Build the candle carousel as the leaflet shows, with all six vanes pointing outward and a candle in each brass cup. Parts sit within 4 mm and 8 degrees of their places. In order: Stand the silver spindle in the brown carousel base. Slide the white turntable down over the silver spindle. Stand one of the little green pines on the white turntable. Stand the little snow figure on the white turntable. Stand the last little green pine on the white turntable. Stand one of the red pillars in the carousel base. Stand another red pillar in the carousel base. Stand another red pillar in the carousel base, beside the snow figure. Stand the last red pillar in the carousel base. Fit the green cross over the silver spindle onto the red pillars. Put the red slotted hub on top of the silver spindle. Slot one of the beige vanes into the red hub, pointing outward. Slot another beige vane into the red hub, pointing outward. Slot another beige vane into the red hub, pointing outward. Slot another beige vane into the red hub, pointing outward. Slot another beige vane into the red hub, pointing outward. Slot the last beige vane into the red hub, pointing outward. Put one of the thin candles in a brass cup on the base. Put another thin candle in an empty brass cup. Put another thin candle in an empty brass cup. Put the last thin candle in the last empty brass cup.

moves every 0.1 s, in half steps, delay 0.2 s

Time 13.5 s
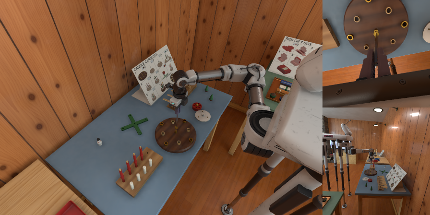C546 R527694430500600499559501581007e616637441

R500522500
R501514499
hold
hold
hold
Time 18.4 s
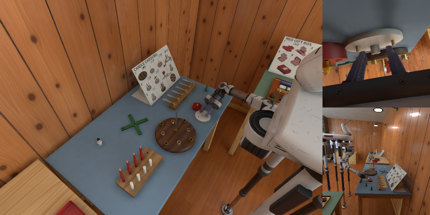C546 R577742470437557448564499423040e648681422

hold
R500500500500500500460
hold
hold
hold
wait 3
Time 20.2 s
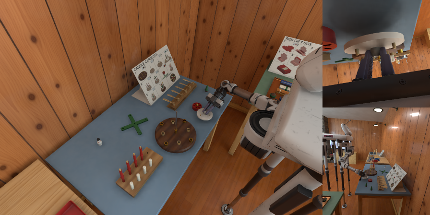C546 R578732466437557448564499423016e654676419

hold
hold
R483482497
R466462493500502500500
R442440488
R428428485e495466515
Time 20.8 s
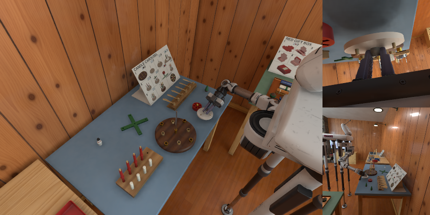C546 R576730466437557448563499423016e654675419

R414418485500502503500
R410414483
R407412480500504500500
R404412480
R406414482500504500500
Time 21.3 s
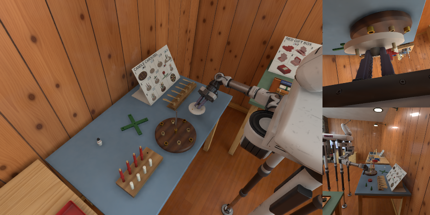C546 R554709462436557449562499422016e651667424

R406416482e465456530
R407418480
R411424479500502503500
R421438481
R434450483500502500500
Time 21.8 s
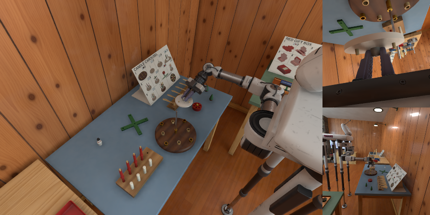C546 R533690457436558450561499421016e641656432

R450468484500502500500
R465480486
R482492492
hold
hold
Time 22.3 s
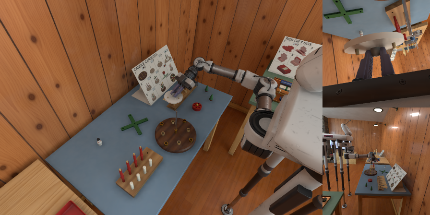C546 R519680453434557451560499420016e635652435

hold
hold
R505500476
R510500452
R513500435
R515500434e534492481
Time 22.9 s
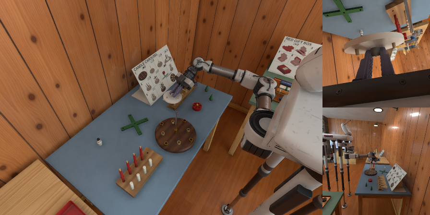C546 R520680450435557451560499420016e637652434

R513500432e536488480
R515500434
R513500441
R511504454
R505512473
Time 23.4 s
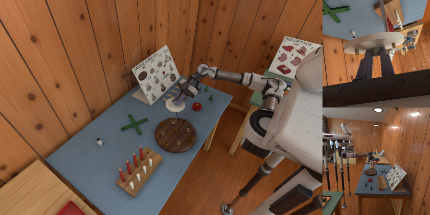C546 R523681434434558451559500420016e646650429

R502520490
R500520500
R501516501
R500512500
R500512500
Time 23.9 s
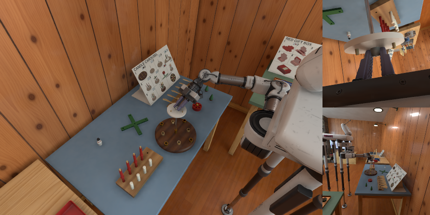C546 R524684429435557451560499420016e648652428

R500508500
hold
hold
R506522500
R511544500
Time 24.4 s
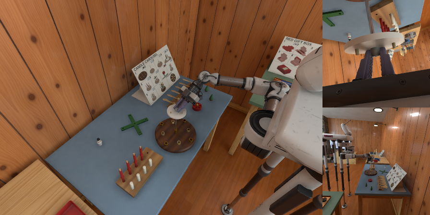C546 R524686429435557451560499420016e648653428

R508566500
R506576500
R500588500
R501594501e494544497
R501594499e494540497
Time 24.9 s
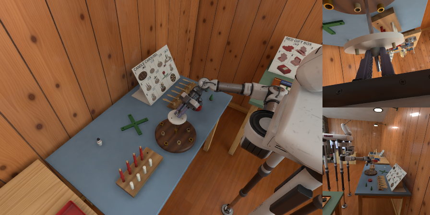C546 R526702429434557451560499420016e648662427

R501590499
R500576500
R500560500
R501540501
R503526500
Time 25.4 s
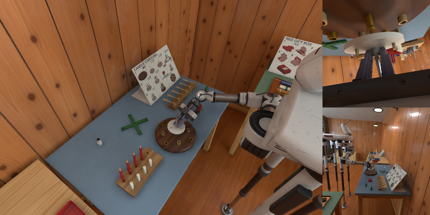C546 R526724429434557451560499420016e647672426

R500514500
R500506500
hold
hold
hold
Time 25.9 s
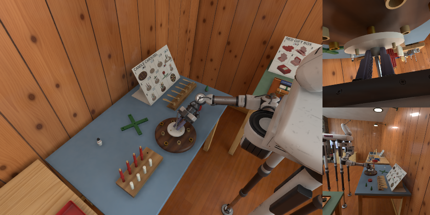C546 R526726429434558451559499420016e646674425

hold
R500500500500500500515
R500500500500500500514
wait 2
R503498503
R515486513
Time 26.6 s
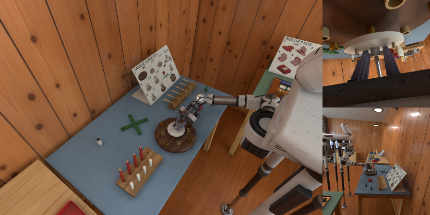C546 R526726429434558451559499420030e646673425

R529474525500500500525
R540464534
R548464540503498497500
R562476557512494486500
R576490574521488475500
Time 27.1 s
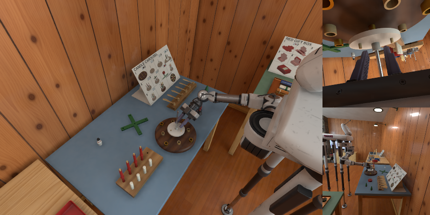C546 R533720435435558451560500420033e650670423

R587502589531482463500
R591508593538478456500
R589510592542476455500
R585512590547478456500
R582512587548478458500e474412511
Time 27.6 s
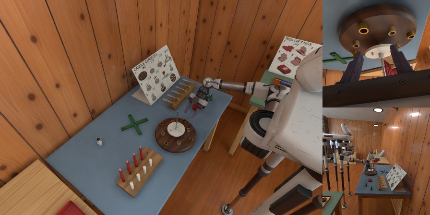C546 R552720454459582461569500428055e648650428

R580510587551476458500e477420505
R578508589553476461500e483432500
R577508590553476463500e486444497
R579506593555476465500
R578506594556476469500
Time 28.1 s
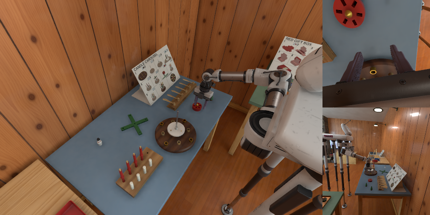C546 R572722475496600496582501443055e643633429

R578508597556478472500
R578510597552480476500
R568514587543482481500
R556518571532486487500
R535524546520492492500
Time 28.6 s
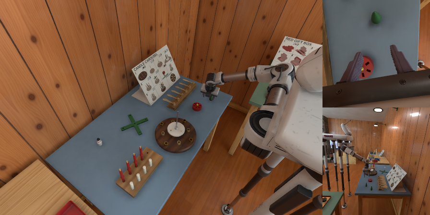C546 R592724499517590541591501459055e644627427

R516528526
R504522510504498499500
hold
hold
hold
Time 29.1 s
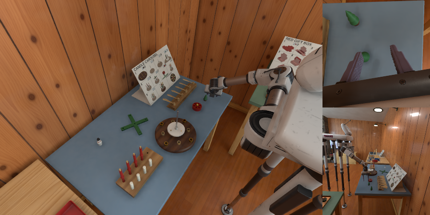C546 R598729508520583553593501464055e644631428

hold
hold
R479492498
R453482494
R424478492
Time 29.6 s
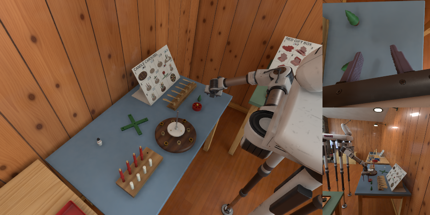C546 R598729508520583553593501464055e644631428

R414484490
R413492492
R427504495
R455518502
R481526507
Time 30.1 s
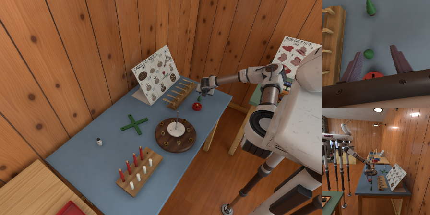C546 R579726506519583553593501464055e632631434

R498520507
hold
hold
hold
R504522507
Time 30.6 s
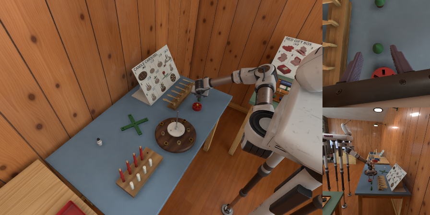C546 R576730507520583552593501464055e630634436

R507544516
R508560520
R507558519
R507550516
R507540513
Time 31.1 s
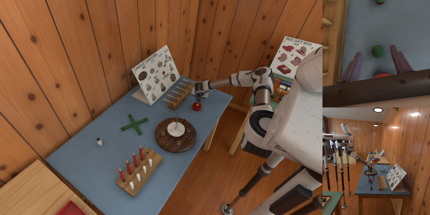C546 R577740510520583552593501464055e628641438

R503524509
hold
R500500500
hold
hold
hold
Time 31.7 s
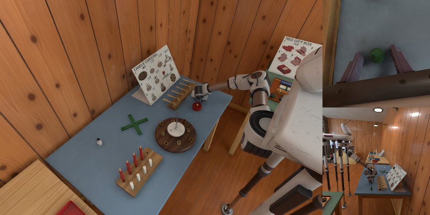C546 R578745512520583553593501464055e627645438

R500500500500500500460
R500500500500500500460
R500500500500500500460
R500500500500500500467
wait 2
R500496500
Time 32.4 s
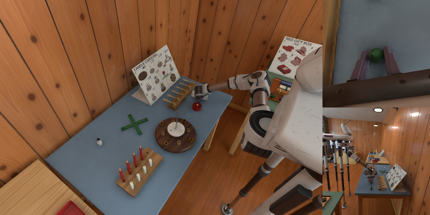C546 R578745512520583553593501464028e627645438

R500478500
R500460500e513478493
R501450501
R500456500
R499472501
hold
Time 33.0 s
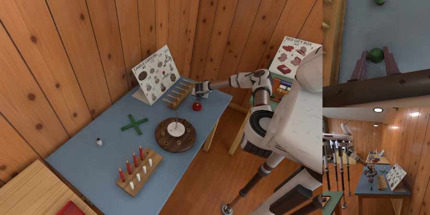C546 R578737512519583553593501464028e629640437

hold
hold
R486482485
R470462471
R443444457
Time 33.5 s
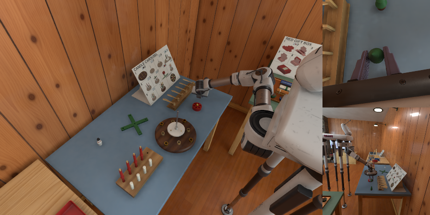C546 R576733511519583553593501464028e629639437

R421438451
R398438450
R387442453
R381450453
R380456448
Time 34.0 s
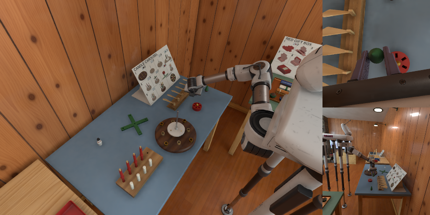C546 R557720500519583553593501464028e619630439

R379460444
R380464440
R383468432
R390474422e412502500
R401478407501500499500e417502496
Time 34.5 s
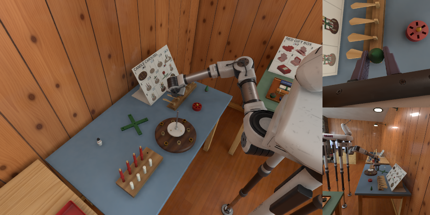C546 R527710486520583552593501464028e597627441

R417486394
R437490381
R458498371
R484506367
R505514366
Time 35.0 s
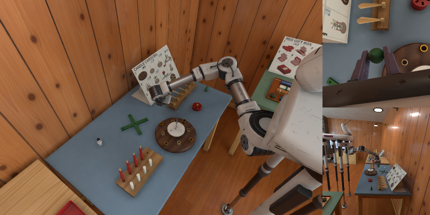C546 R507706455520582553593500464028e579626439

R529526374
R543536385
R552546415
R548552446
R537550478
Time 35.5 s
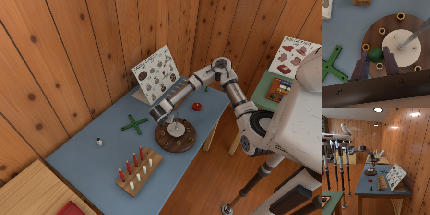C546 R515714428520582553593500464028e574627438

R523540498
R511522506
R504508504
hold
hold
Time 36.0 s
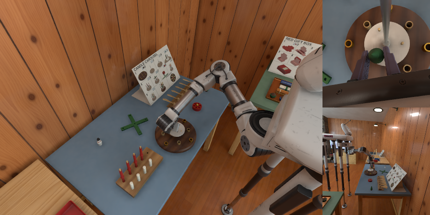C546 R520721427520582553593500464028e575631439

hold
R499514501e497516503
R497526503
R499528501
R500518500
R499514499
R500514500
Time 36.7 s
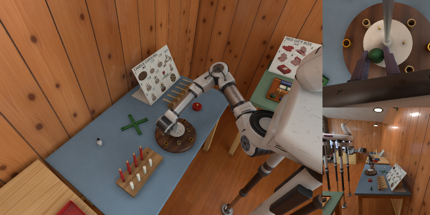C546 R519725427521582553593500464028e574635440

R500510500
R500504500
hold
hold
hold
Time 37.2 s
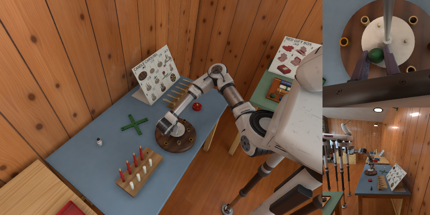C546 R519727427520582553593500464028e573636440

R500500500500500500515
R500500500500500500514
hold
hold
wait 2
R500496500
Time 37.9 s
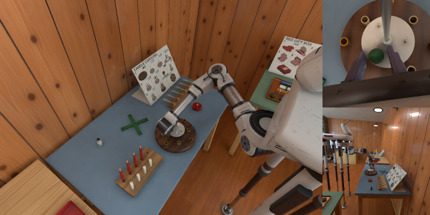C546 R519727427520582553593500464042e573636440

R499478493
R495454486
R491438479
R484434477500498500513
R450448479500488500500
